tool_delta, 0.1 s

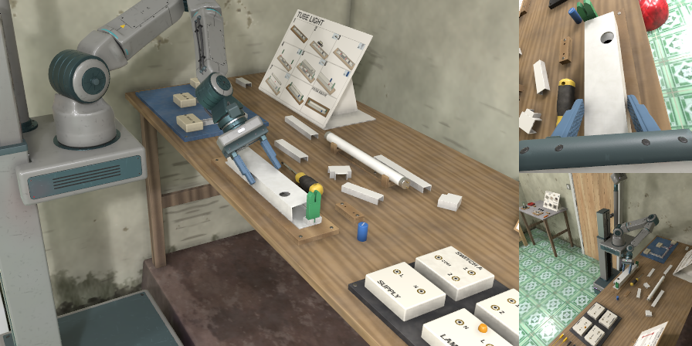R 14 620 1265, 53 72 -46, -83 33 -44, 61. Base. Camera 1528, 0 44 90, 100 -1 0

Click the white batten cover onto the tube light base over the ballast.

R500498500500500500491 B500500500
